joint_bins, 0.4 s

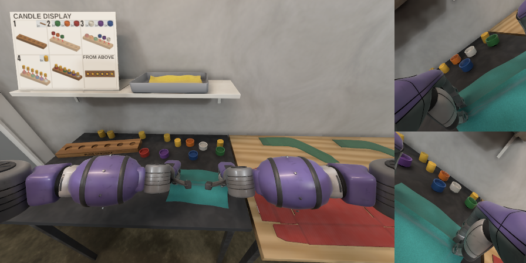R joints 98 41 -103 116 -157 73 -86, 505 -102 48, 10 0 -100, 99 -4 10, 0, tips 14 33 124, 20 47 125, 4 50 125, -13 47 122. L joints 96 40 -100 114 23 -70 88, 513 87 48, 9 0 -100, -99 4 -9, 0, tips 15 -35 123, 21 -49 125, 4 -50 124, -13 -47 121. Torso joints 436. Base. Head 0 35. Camera 172 0 537, 82 0 -57, 0 -100 0

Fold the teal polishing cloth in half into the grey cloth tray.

133 129 131 132 137 131 125 0 128 128 128 128 128 128 128 128 128 128 128 128 133 129 131 131 136 125 125 0 128 128 128 128 128 128 128 128 128 128 128 128 128 128 128 128 128 128
